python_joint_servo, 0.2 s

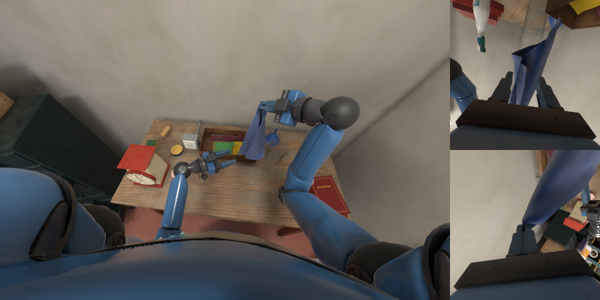R joints 1 30 139 43 -111 -60, 527 -78 541, 62 63 -47, -70 16 -69, 5. L joints 0 -12 116 73 -64 -70, 467 26 281, 49 -86 -14, 87 50 0, 50. Torso joints 832. Base. Camera 101 8 885, 55 7 -83, 12 -99 0
right.servo_j([0.010, 0.529, 2.431, 0.746, -1.934, -1.048])
right.gripper.move(0.005)
left.servo_j([0.008, -0.213, 2.027, 1.283, -1.120, -1.219])
left.gripper.move(0.050)
torso.move(0.832)
base.move(0.000, 0.000, 0.000)

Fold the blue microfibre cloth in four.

right.servo_j([0.010, 0.530, 2.430, 0.747, -1.934, -1.049])
left.servo_j([-0.007, -0.205, 2.020, 1.276, -1.106, -1.213])
